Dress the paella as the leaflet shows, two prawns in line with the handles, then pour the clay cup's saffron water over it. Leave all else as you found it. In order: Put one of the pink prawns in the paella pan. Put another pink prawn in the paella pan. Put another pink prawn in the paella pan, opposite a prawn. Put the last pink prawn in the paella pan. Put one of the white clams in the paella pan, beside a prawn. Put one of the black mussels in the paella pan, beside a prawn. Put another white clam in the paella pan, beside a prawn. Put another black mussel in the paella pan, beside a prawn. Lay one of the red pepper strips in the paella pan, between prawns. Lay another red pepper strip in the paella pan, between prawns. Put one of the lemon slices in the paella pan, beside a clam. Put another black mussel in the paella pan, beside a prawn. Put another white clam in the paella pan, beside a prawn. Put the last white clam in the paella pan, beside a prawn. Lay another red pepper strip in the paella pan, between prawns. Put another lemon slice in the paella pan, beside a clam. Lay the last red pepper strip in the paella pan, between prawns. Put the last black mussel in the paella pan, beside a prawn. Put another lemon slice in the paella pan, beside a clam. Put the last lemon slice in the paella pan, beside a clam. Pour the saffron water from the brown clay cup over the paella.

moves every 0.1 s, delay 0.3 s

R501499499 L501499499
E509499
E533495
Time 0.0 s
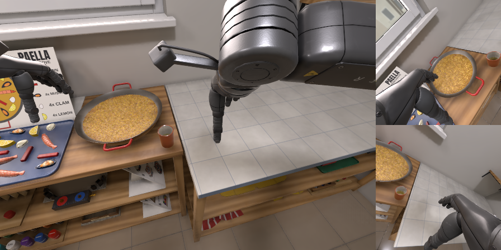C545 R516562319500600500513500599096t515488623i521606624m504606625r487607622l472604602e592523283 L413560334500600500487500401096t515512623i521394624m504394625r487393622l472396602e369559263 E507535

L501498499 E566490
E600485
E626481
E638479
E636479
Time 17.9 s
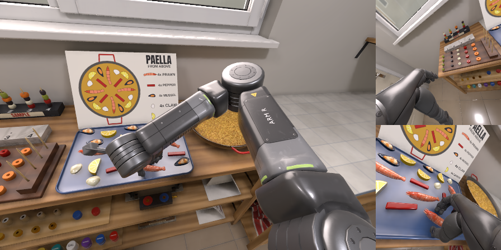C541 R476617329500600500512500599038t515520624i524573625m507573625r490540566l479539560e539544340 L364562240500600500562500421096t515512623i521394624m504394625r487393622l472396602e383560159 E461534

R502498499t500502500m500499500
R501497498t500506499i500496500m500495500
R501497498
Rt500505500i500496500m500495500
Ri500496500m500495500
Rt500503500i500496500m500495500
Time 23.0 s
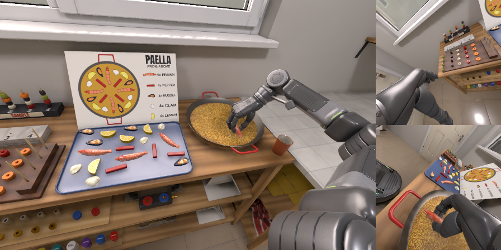C541 R561603370499600499402499482014t515532624i523561625m506560625r490543556l478541551e612559308 L363561240500600500562500421096t515512623i521394624m504394625r487393622l472396602e383560159 E461534

R500511500
R500507499t500510497i500496499m500494498
R500503499t500503499i500499499m500498499
R500501500t500499500i500501500m500501500
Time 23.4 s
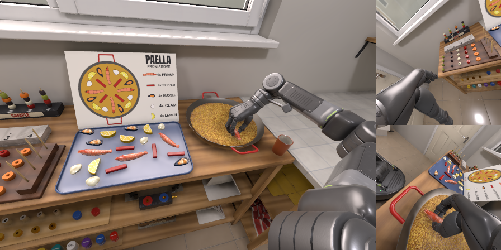C541 R561609371500600500403500475014t514532624i523561625m506560625r490543556l478541551e610558310 L364561240500600500562500421096t515512623i521394624m504394625r487393622l472396602e383560159 E461534

R500500500t500499500m500501500
Rt500499500i500502500m500502500
Rt500498500i500503500m500502500
Rt500495500i500505500m500506500r500499501l500499501
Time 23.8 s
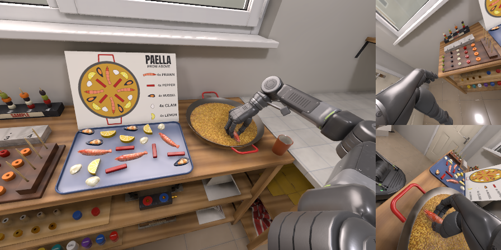C541 R561611371500600500403500475017t515530625i523562625m506562626r490543556l478541551e610559310 L363561240500600500562500421096t515512623i521394624m504394625r487393622l472396602e383561159 E461534

Rr500498504l501498503
Rl501498505
Rt501500500r500499507
R499495500
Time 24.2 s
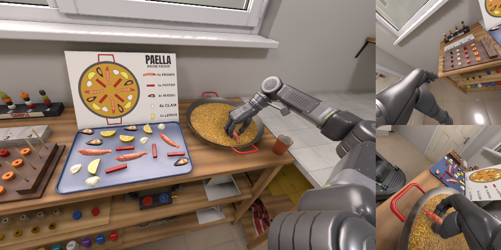C541 R561611371500600500403500475025t514527625i523567625m506566626r490542557l478541551e610559310 L363561240500600500562500421096t515512623i521394624m504394625r487393622l472396602e383560159 E461534

R499488499r500500504l500500502
R497478499501499500500
R493470498500498500500r500500502l500500502
R482471497500496500500t500497500i500503501m501502500
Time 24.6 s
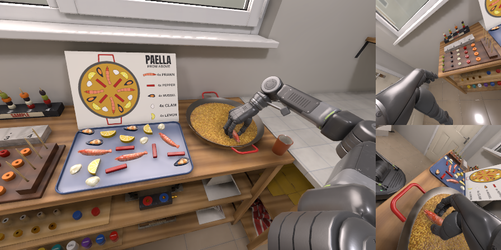C541 R561610371500600500403500475028t515526625i523568625m506568626r490540564l479539556e610558310 L363561240500600500562500421096t515512623i521394624m504394625r487393622l472396602e383560159 E461534

R468480495500492500500l500500502
R452490493500488500500i500502500
R437496491500485500500
R427499490500483500500e466479532
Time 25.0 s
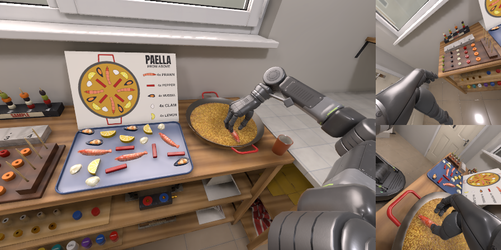C541 R556600370500600500404500471030t515524625i523570626m506569626r490540566l478539558e609557312 L363561240500600500562500421096t515512623i521394624m504394625r487393622l472396602e382560159 E461534

R421499489500481500500l501500500e456476536
R421499488500481500500e449476536
R422500488500481500500e442481533
R428507490500482501500e442488528
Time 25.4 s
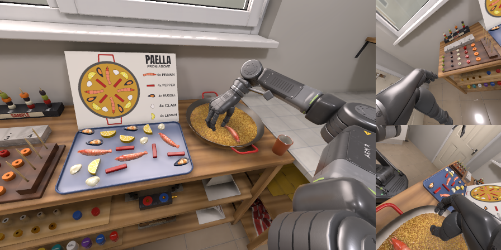C541 R532599367500600500412500452033t515523625i523570625m507570626r490540566l478539559e596550324 L363562240500600500562500421096t515512623i521394624m504394625r487393622l472396602e383560158 E461534

R437520491500484501500e443497524
R453527493500489501500e454503517
R468520495500492501500e468505510
R483510497501496501500
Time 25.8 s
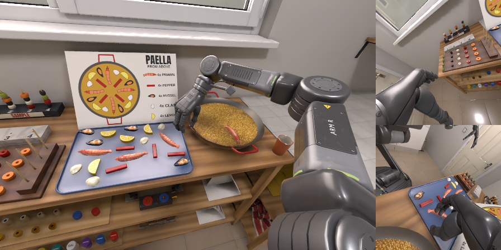C541 R503601363501600500427501432033t515523625i523571625m507570626r490540566l479539559e574544335 L364561240500600500562500421096t515512623i521394624m504394625r487393622l472396602e383561159 E461534

R493502498
R500500499
hold
hold
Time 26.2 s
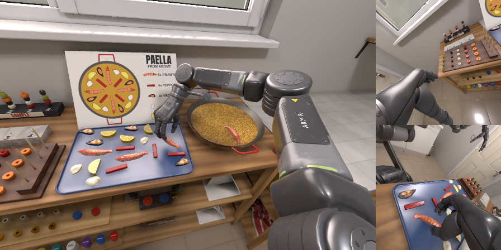C541 R491608362500600500434500425033t515523625i523571625m507570626r490540566l479539559e565545338 L364562240500600500562500421096t515512623i521394624m504394625r487393622l472396602e383560158 E461534

hold
hold
hold
R502499500
hold
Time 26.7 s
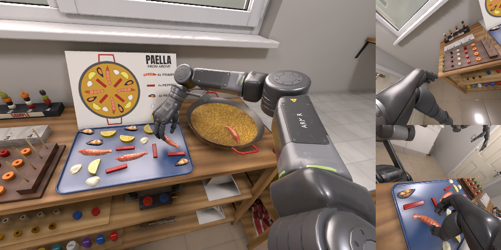C541 R491608362500600501434501425033t515523625i523571625m507570626r490540566l479539559e565545338 L364562240500600500562500421096t515512623i521394624m504394625r487393622l472396602e383560158 E461534

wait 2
R501505500
R501511501499500500500
R500516501
R500517501t500504500i500498500m500496500
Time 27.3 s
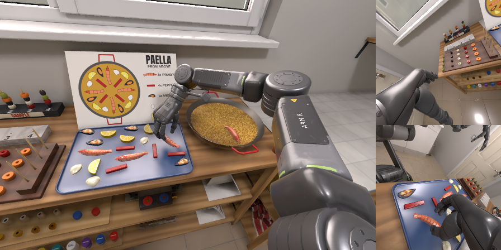C541 R492608362500600501434501425033t515523625i523571625m507570626r490540566l479539559e566546338 L364562240500600500562500421096t515512623i521394624m504394625r487393622l472396602e383560158 E461534

R500513500t500506500i500495500m500494500
R501509499t500506500m500494500
Rt500505500i500495500m500494500
Rt500505500i500495500m500494500
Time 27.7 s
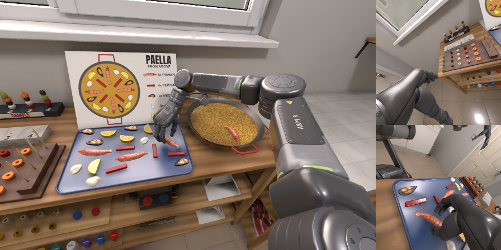C541 R492614363500600500434500425029t515525625i523569625m507568626r490540566l479539559e564549339 L364562240500600500562500421096t515512623i521394624m504394625r487393622l472396602e383560158 E461534

Rt500505500i500495500m500494500
Rt500500499i500495500m500499499
Ri500495500
Rt500505499i500499500m499496499
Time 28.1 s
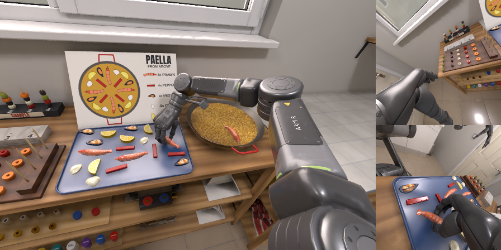C541 R492616362500600500434500425017t515530625i523563625m507561626r490540566l479539559e564549339 L364562240500600500562500421096t515512623i521394624m504394625r487393622l472396602e383560158 E461534

Rt501512498i500499499m499493498r500500498l500500499
Rt501516496i499497498m499492497r500500497l500500497
Rt501516496i499495498m500492497
R501495499i499494498r500500497l501500497
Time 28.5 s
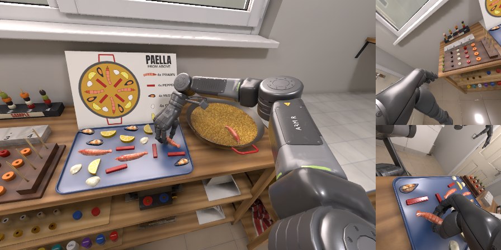C541 R492616362500600500434500425015t515530625i524560626m506560626r490540566l479539559e564549339 L364562240500600500562500421096t515512623i521394624m504394625r487393622l472396602e383560158 E461534

R501487499m500491496r500500497
R503475501500502500500l501501498e504488498
R507463503500504500500r499500497l500500498e509484496
R516461507500510500500e519484493
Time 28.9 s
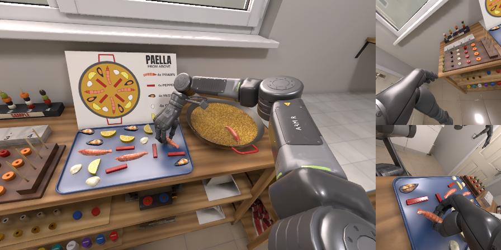C541 R492615362500600500434500425013t516533625i524560625m507560626r491540562l479539556e565549339 L364562240500600500562500421096t515512623i521394624m504394625r487393622l472396602e383560158 E461534

R527467512500518500500r500500497l500500498
R539480517500528500500
R549489523500535500500
R556496527500540500500r500501498l500501499
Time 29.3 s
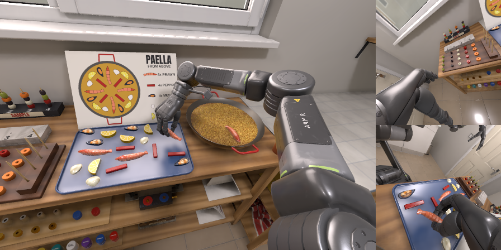C541 R495602364500600500427500431013t516532625i524560625m507560626r490540559l479539554e572543336 L364561240500600500562500421096t515512623i521394624m504394625r487393622l472396602e383561159 E461534

R559499528500542500500
R559499527500542500500
R559499528500542500500r499502499l500501499
R559499528500542500500
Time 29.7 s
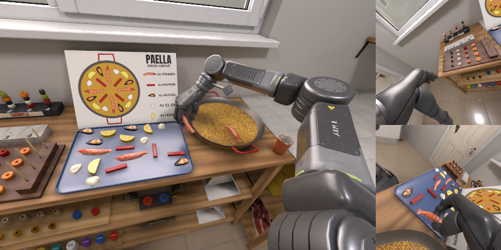C541 R514599373500600500404500472013t516532625i524560625m507560626r490541557l479540552e592547327 L364561240500600500562500421096t515512623i521394624m504394625r487393622l472396602e383560158 E461534

R558499528500542500500
R558499528501543499500
R558499528501543499500
R557499528501542499500
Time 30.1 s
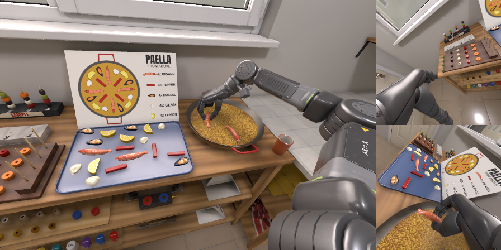C541 R537599384499600499404499527013t516532625i524560625m507560626r490542556l478541551e605554316 L364561240500600500562500421096t515512623i521394624m504394625r487393622l472396602e383560159 E461534

R558500528500542499500e508510487
R554503526500540499500e505508492
R547508523500534499500e503505494
R536508518501526499500e501502498
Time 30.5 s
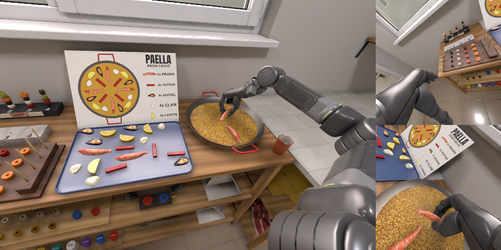C541 R559599395499600500433500575013t516532625i524560625m507560626r490543556l478541551e611559309 L364561240500600500562500421096t515512623i521394624m504394625r487393622l472396602e383560159 E461534

R525506512500518499500
R512502506500510499500
R504500502
hold
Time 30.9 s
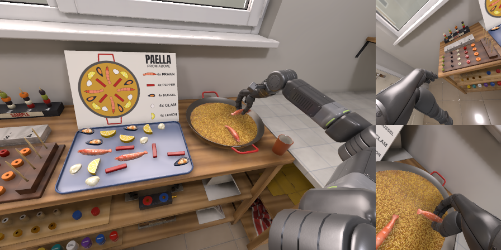C541 R576602403499600500470500596013t516532625i524560625m507560626r490543556l478541551e612561307 L364561240500600500562500421096t515512623i521394624m504394625r487393622l472396602e382561159 E461534

R500498500
hold
hold
hold
